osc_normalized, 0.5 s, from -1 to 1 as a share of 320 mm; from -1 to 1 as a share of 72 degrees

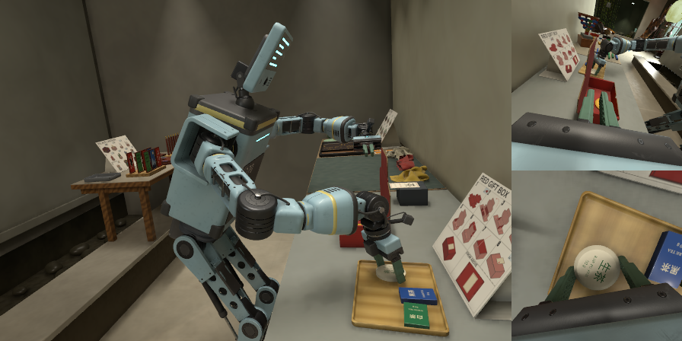R 576 -293 19, 22 14 -96, 55 -84 0, 77. L 530 220 250, 8 -96 -26, -100 -8 0, 11. Base. Camera 535 -1250 546, -31 93 -22, 95 29 -11

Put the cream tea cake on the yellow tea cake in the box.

[-0.001, 0.000, 0.189, 0.000, 0.000, 0.000, -0.28, 0.000, 0.000, 0.000, 0.000, 0.000, 0.000, 0.80, 0.000, 0.000, 0.000]
